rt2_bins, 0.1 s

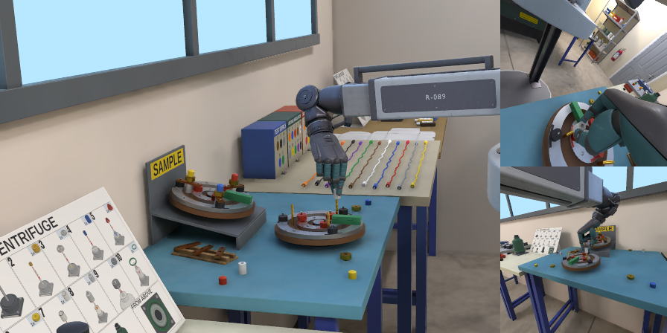R 483 -93 957, 0 1 -100, -50 87 1, 0, tips 15 38 121, 16 63 122, 7 32 70, -7 29 64, -17 31 56. Base. Camera 225 1530 1369, 27 -94 -21, -96 -27 -4

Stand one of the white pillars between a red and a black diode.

0 128 128 127 128 128 128 254 128 128 128 128 128 128 128 128 128 128 128 128 128 128 128 128 128 128
